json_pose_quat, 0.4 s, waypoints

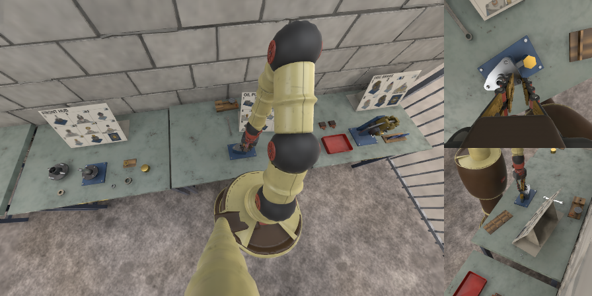R 382 -22 103, 0 0 -100, -46 -89 1, 20. Base. Camera 34 186 1025, 37 -5 -93, -12 -99 0
{"arm": {"position": [0.382, -0.022, 0.103], "rotation": [0.003, 0.972, -0.236, -0.002], "gripper": 0.020}, "base": [0.000, 0.000, 0.000]}

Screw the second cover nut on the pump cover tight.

{"arm": {"position": [0.383, -0.024, 0.103], "rotation": [0.003, 0.974, 0.225, -0.002]}}
